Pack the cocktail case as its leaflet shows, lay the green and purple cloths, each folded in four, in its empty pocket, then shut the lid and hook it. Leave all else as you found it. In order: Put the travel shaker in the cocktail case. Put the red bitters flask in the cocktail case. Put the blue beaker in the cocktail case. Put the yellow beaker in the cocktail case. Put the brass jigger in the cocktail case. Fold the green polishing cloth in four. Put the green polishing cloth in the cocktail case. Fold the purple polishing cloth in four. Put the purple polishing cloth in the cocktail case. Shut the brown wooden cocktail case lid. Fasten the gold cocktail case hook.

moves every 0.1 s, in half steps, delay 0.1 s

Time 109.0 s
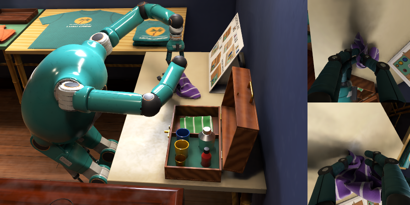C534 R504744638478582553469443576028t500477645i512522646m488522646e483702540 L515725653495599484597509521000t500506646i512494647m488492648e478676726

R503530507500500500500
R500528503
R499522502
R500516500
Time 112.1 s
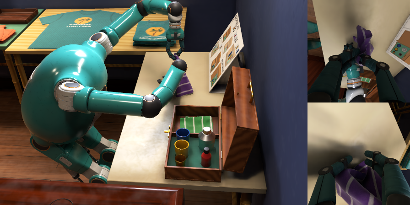C534 R505749640479582553469443576029t500476646i512522646m488522646e483705542 L515711654497598483600504503000t500505646i512495646m488493647e477671725

R501506496
Rt500491501
R501506498
R499498502t500492501
R498490503499502502500t500493502
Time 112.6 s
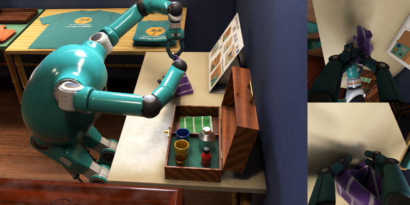C534 R505749640479582553469443576029t500475645i512522646m488522646e483705542 L515711654497598483600504503000t500505646i512495646m488493647e477671725

R499482512499506502500
R503472524500508500500t500499501
R508472537500506500500t500506499
R513482548t500507498
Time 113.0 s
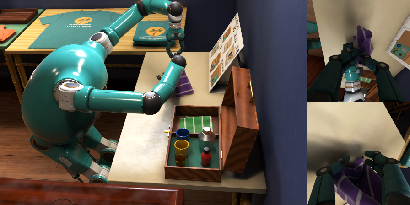C534 R505745643480582554472443577035t500470647i512522646m488522646e484703544 L515711654497599483600504503000t500505646i512495646m488493647e477671725

R516496547t500506499
R514508536
R510518524500502500500
R505524511 L500500500
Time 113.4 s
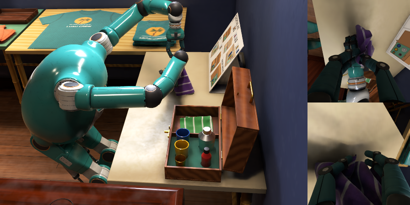C534 R508745652480582553473443578028t500476646i512522646m488522646e485702554 L515711654497599483600504503000t500505646i512495646m488493647e477671725

R503524502
R500518500
R500512500
hold
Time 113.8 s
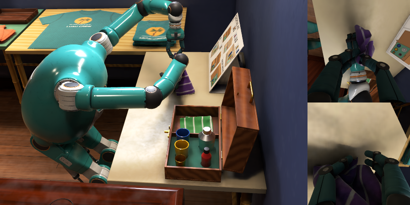C534 R508749653480582553473443578028t500477646i512522646m488522646e485704555 L515711654497599483600504503000t500505646i512495646m488493647e477671725

hold
hold
hold
hold
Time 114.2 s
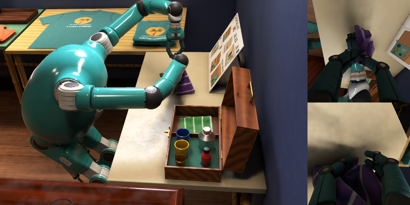C534 R508749653481582554473443578028t500477646i512522646m488522646e485704555 L515711654497598483600504503000t500505646i512495646m488493647e477671725

hold
Rt500500499
R500502500
R500506500
R500506500
R500506500t500499501
hold
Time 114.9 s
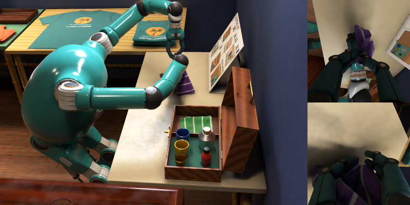C534 R509750653481582554473443578026t500479644i512522646m488522646e485705555 L515711654497599483600504503000t500505646i512495646m488493647e477671725

hold
Rt500496502
hold
R498502499t500495502
R496498495 L500496503
R495492487 L500492503
R493482475t500495501 L499486504
R489474463501500498500t500498500 L498476506501500498500
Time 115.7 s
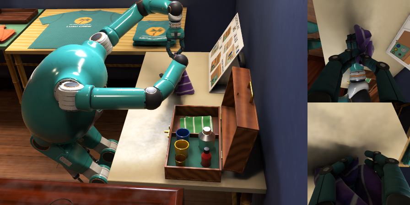C534 R508749651481582553473443578028t500476646i512522646m488522646e485704554 L515710655497598483600504503000t500505646i512495646m488493647e476671725

R486472454502500494500t500501499 L494462508503500492500
R481474443503500492500t500502499 L489446509505500489500
R478476434502500490500 L484430509509498484500
R477478428504500488500t500501500 L482422509509498480500
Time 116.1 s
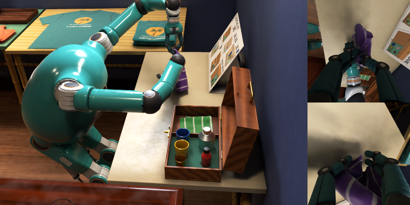C534 R505744642484582555471443577029t500476646i512522646m488522646e483701542 L514702657501599485600499503000t500505646i512495646m488493647e475669725

R477478425504500488500 L480420508509498480500
R477480428502500487500 L482420509510498482500
R478480431502500487500 L483422510510498482500e489464488
R481484440502500490500 L484436509509500484500
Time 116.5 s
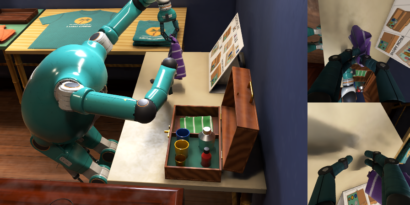C534 R500739626492582556466445576028t500476646i512522646m488522646e477699524 L510685659516598491599484504000t500505646i512495646m488493647e473662724

R486488456502500494500 L488454506506500487500
R493494475 L495474504
R497498491500500500500 L499488502
L500498500501500498500
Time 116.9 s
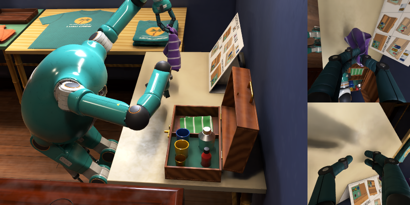C534 R497736617497582558463445575028t500477646i512522646m488522646e472697513 L508675660525597496597475504000t500505646i512496646m488493647e471658722

hold
hold
hold
hold
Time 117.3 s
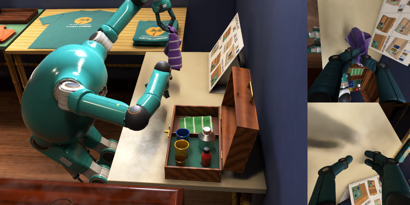C534 R497736616497582558463446575028t500477646i512522646m488522646e472697513 L508674660526597496597474504000t500505646i512496646m488493647e471658722

hold
hold
hold
hold
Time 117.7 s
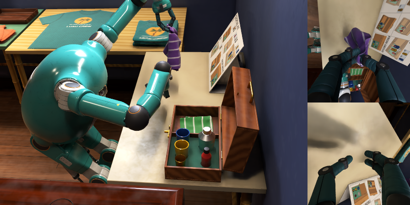C534 R497736616497582558463446575028t500477646i512522646m488522646e472697513 L508674660526597496597474504000t500505646i512496646m488493647e471658722

hold
hold
hold
hold
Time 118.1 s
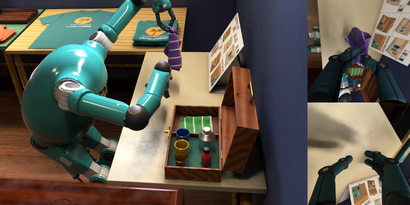C534 R497736616497582558463446575028t500477646i512522646m488522646e472697513 L508674660526597496597475504000t500505646i512496646m488493647e471658722

hold
hold
hold
hold
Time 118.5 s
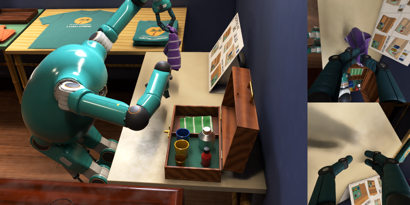C534 R497736616497582558463446575028t500477646i512522646m488522646e472697513 L508674660526597496597475504000t500505646i512496646m488493647e471658722

hold
hold
hold
hold
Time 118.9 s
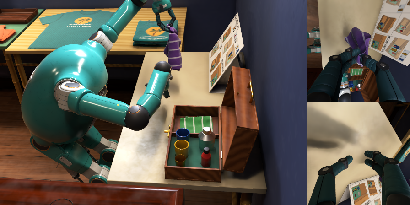C534 R497736616497582558463446575028t500477646i512522646m488522646e472697513 L508674660526597496597475504000t500505646i512496646m488493647e471658722

hold
hold
hold
hold
hold
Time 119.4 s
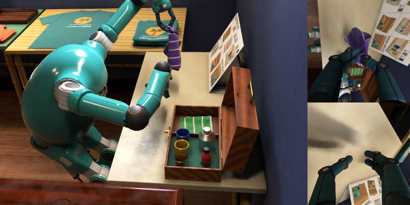C534 R497736616497582558463446575028t500477646i512522646m488522646e472697513 L508674660526597496597475504000t500505646i512496646m488493647e471658722

hold
R500496497495496497500 L500506493499494502500
R497492493490492493500 L500516486499488504500
R495488489484486491500 L502528477497480508500
R494486488479480488500 L502538470495472511500
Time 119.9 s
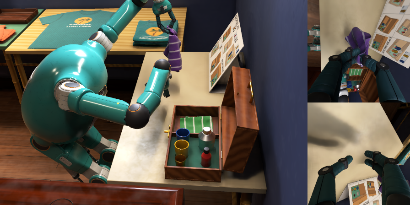C534 R496735615498584553458450576028t500477646i512522646m488522646e472695514 L508677658524597497597477510000t500505646i512496646m488493647e472657721

R494486488476478488500 L502546465495468511500
R492486487476478488500 L503550468496468512500
R492488490481484489500 L503556482496470517500
R496492492486490493500 L504560501496474519500
